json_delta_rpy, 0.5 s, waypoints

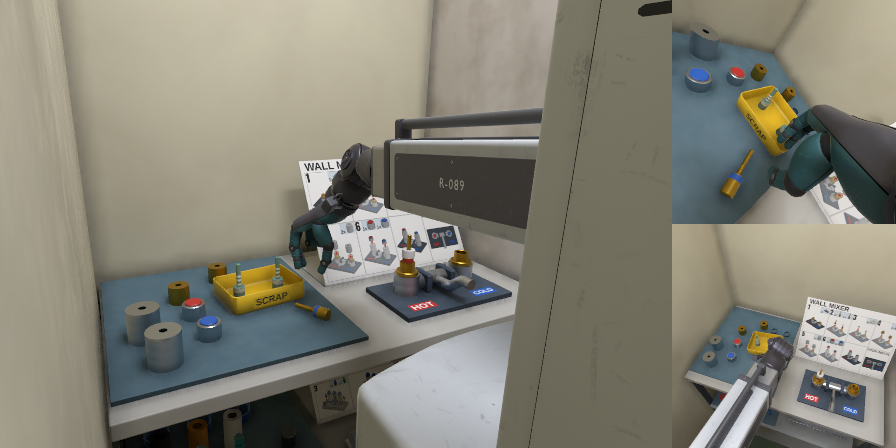R 651 49 102, -1 -1 -100, 86 52 -1, 36, tips 15 22 122, 23 73 123, 7 73 123, -8 32 78, -18 32 70. Base. Camera -147 353 433, 88 -39 -28, -40 -92 2

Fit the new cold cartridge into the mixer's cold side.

{"arm": {"position": {"x": -8.2, "y": 6.4, "z": -12.2}, "rotation": {"roll": -14.1, "pitch": -0.5, "yaw": -29.5}, "thumb": {"thumb_x": 0.1, "thumb_y": 0.1, "thumb_z": 0.0}, "index": {"index_x": 0.0, "index_y": 0.9, "index_z": 0.3}, "middle": {"middle_x": 0.0, "middle_y": 0.1, "middle_z": 0.0}, "ring": {"ring_x": 0.0, "ring_y": -0.1, "ring_z": -0.3}, "little": {"little_x": 0.2, "little_y": 0.0, "little_z": 0.9}}}
